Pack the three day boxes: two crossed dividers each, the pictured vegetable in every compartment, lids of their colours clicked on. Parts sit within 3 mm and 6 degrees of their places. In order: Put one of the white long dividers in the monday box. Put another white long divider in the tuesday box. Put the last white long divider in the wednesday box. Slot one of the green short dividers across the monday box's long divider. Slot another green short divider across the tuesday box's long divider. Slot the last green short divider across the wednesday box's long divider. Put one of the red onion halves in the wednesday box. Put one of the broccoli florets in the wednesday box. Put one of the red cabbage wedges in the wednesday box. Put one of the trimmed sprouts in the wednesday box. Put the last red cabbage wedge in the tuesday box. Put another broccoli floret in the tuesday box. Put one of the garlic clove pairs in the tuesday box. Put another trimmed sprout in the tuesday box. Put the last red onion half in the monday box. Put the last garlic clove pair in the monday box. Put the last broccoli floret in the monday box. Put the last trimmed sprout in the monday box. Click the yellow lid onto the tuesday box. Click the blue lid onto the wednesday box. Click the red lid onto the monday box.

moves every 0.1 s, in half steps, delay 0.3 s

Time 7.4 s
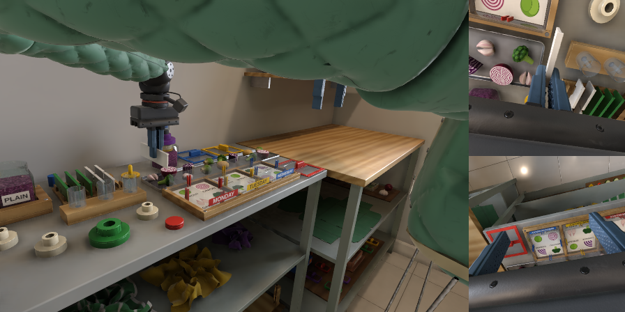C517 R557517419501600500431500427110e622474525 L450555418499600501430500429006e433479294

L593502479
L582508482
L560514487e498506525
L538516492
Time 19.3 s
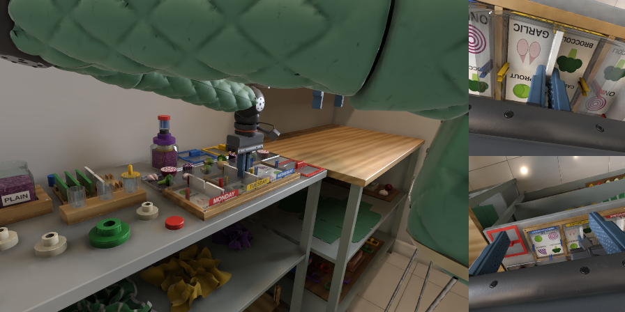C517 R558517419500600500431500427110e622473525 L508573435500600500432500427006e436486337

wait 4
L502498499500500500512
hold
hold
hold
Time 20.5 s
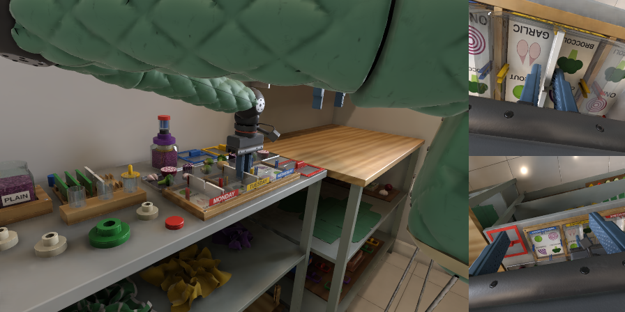C517 R558517419500600500431500427110e622473525 L508574435500600500432500427018e436486338

L497452497
L473446492
L446452487
L420468483e488486438
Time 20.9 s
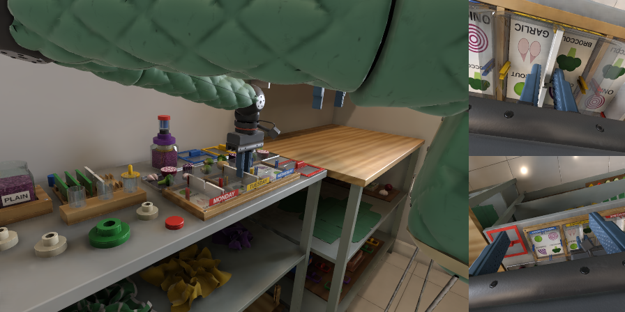C517 R558517419500600500431500427110e622473525 L508570435500600500432500427018e436485337

L401486478e490496432
L396496478e491504434
L396498478500502500500e494510441
L395496480e495504443
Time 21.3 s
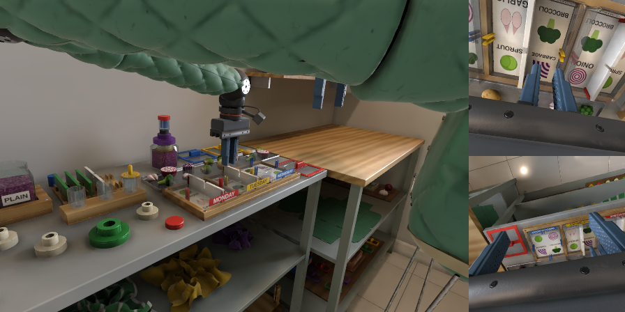C517 R558517419500600500431500427110e621473525 L497562433500600500432500427018e434480327

L396498478e497506449
L396496478e499508457
L396498478501502502500e499512463
L394498479e500512470
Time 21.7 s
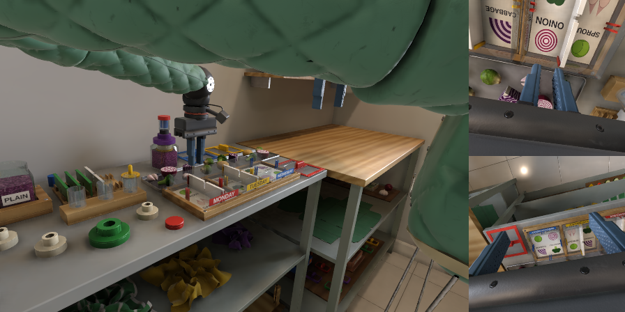C517 R558517419500600500431500427110e622473525 L471562428501600500431501428018e433480312

L394498479e500510476
L400496481500502500500e501506482
L399496479e501506487
L399496479
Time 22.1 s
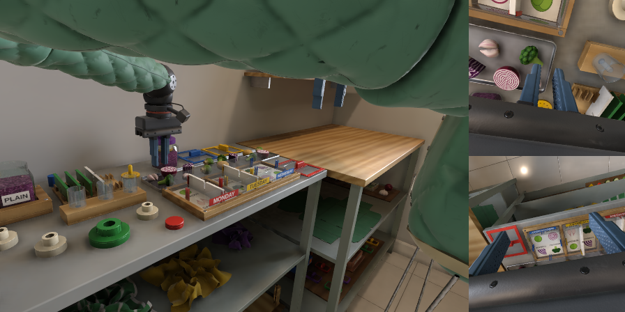C517 R557517419500600500431500427110e622473525 L448562423500600500430501428018e433481301

L402498480
L411504482499502503500
L426508487
L453512492e498506516
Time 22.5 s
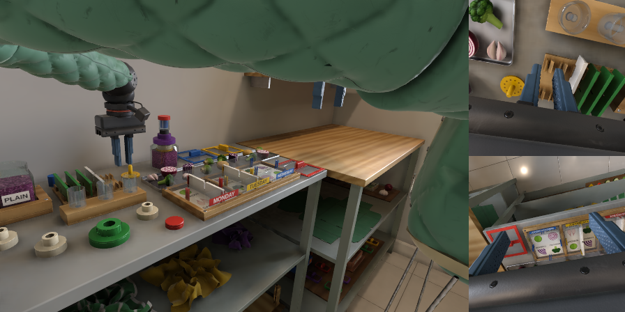C517 R557517419500600500431500427110e622473525 L425562419501600500430501429018e433482295

L474514496
L493508499
hold
hold
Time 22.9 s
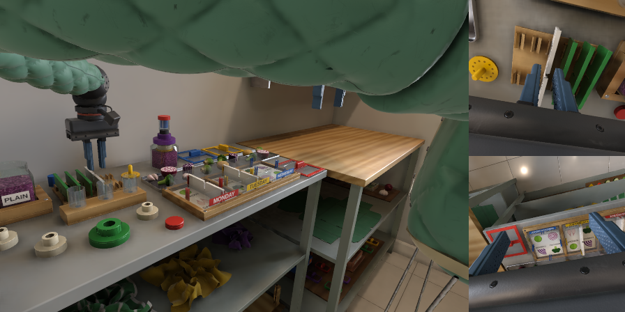C517 R557517419500600500431500427110e622473525 L410565416500600500429500430018e433483293

hold
hold
hold
L503494503
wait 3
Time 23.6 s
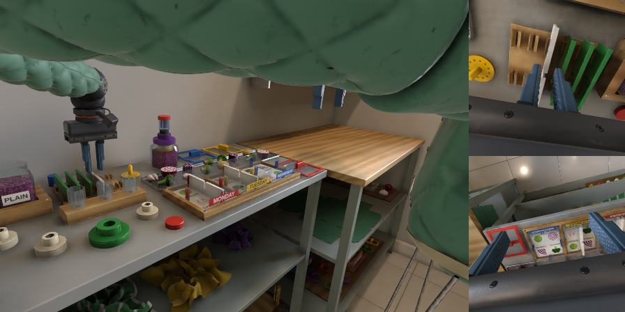C517 R557517419500600500431500427110e622473525 L410566416500600500429500430018e433484294

L502518499
L503538501
L503540501
L503528501
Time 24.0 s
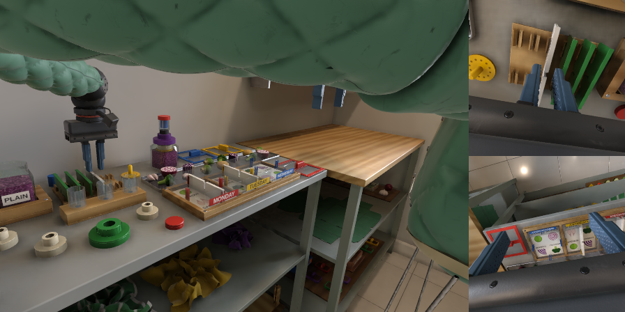C517 R557517419500600500431500427110e622473525 L410566416500600500429500430018e433483294

L502512499
L502500499
hold
hold
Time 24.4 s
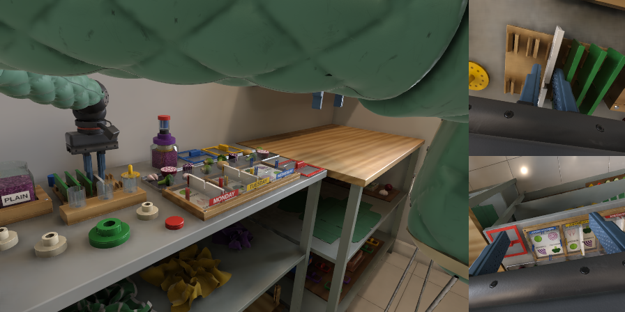C517 R557517419501600500431500427110e622473525 L410574416500600500429500430018e433487295

L502496499500500500482
hold
hold
hold
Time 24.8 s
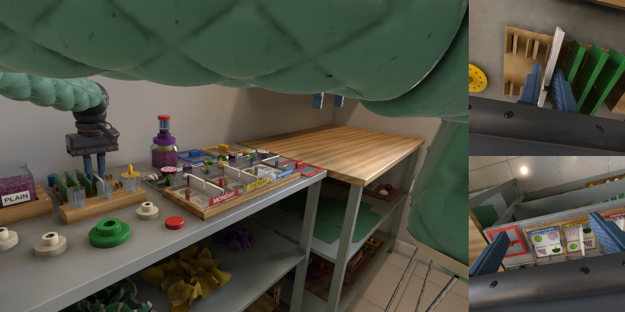C517 R558517419500600500431500427110e622473525 L410575416500600500429500430018e433488295

L504492500
L504472500
L504446500e501482506
L515420504e500470511
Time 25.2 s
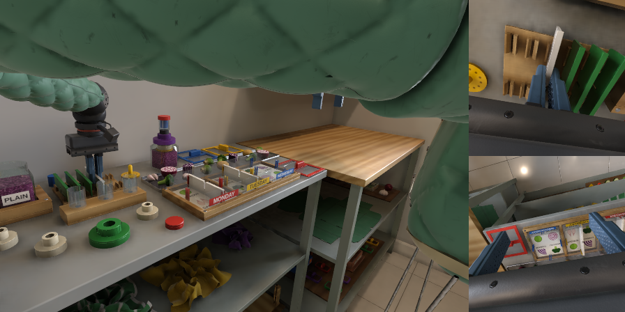C517 R557517419500600500431500427110e622473525 L410575416500600500429500430006e433488295

L533410510e500470515
L560426522e500476520
L585462528e498490531
L599482535e498492545
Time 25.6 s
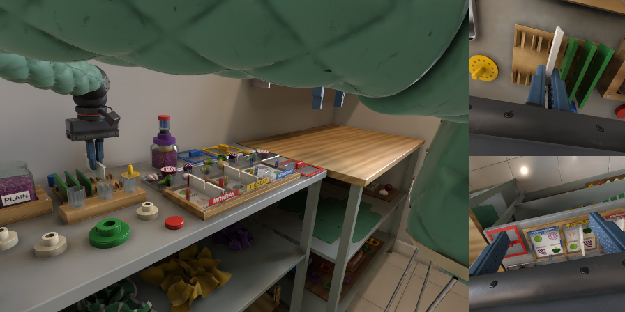C517 R557517419501600500431500427110e622473525 L412562417500600500429500430006e433483294

L601492536500498500500
L604496537
L603496536
L602496534e500500559
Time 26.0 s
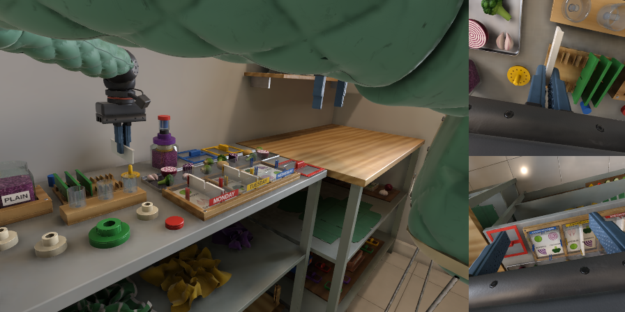C517 R558517419500600500431500427110e622473525 L429555423499600500429500430006e433478297

L602498534499498498500e501498561
L606498537e503498571
L603498536e504498568
L603496536
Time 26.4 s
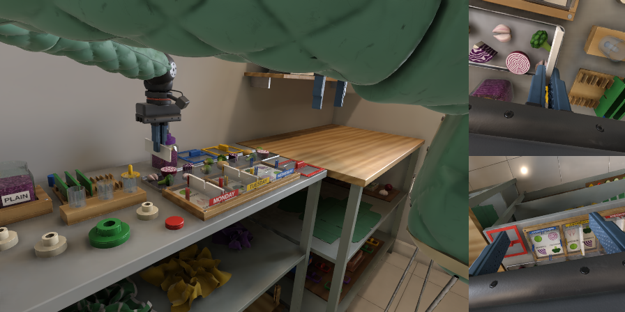C517 R557517419500600500431500427110e621473525 L449555430499600500430500429006e433478306

L603496536
L601498536500498500500
L606498537e515498583
L602496534
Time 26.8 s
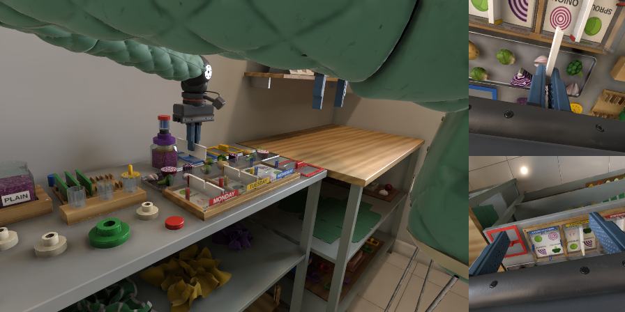C517 R558517419500600500431500427110e621473525 L474555439500600500430500429006e434476320

L600494535502500499500
L600496535
L602498534e525506587
L600500535500498500500e531500591
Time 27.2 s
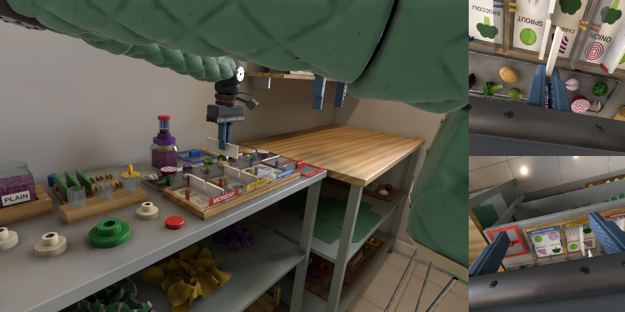C517 R558517419500600500431500427110e622474525 L496555447500600499431499428006e437475336

L600500533e535504589
L589506529e532516578
L571508523e527514562
L548514514
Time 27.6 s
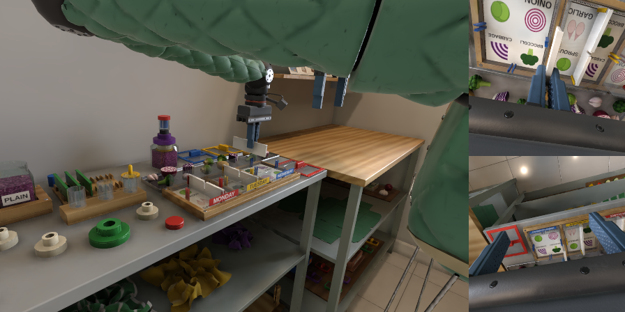C517 R558517419500600500431500427110e621473525 L518555455500600500432500427006e442474355

L526516504
L511510500
hold
hold
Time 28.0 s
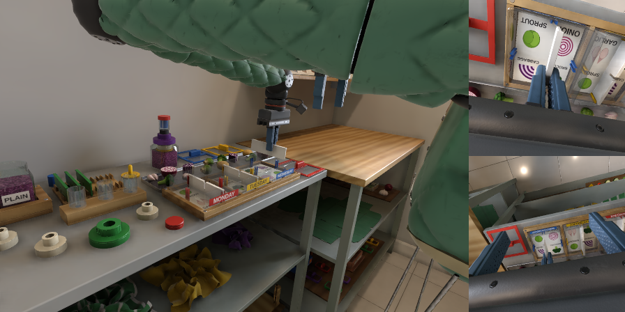C517 R558517420500600500431500427110e621473525 L531558460500600500432500427006e448475368

hold
hold
hold
L496498495
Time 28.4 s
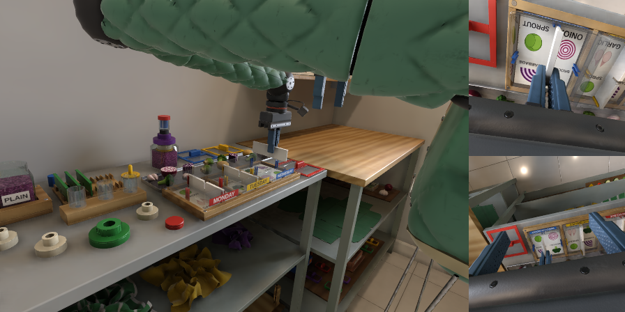C517 R558517419500600500431500427110e621473525 L532559460500600500432500427006e449477370

hold
hold
hold
hold
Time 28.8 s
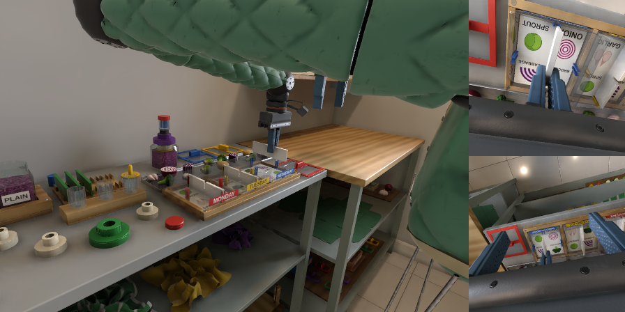C517 R558517419500600500431500427110e621473525 L532559460500600500431500427006e449477370

L501516497
L501536497
L501550497
L501554497
L501540497e500528504
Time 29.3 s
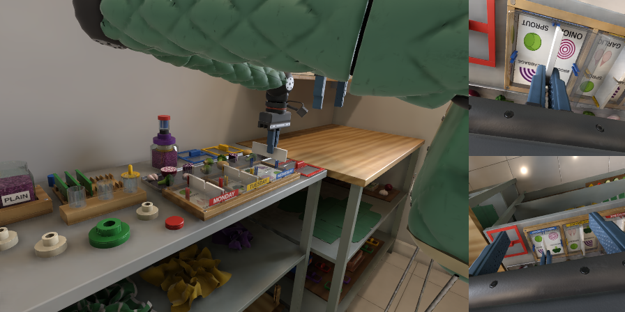C517 R558517419500600500431500427110e621473525 L532560460500600500432500427006e449478370

L500526496e502520505
L501512497e502510505
Le502510504
hold
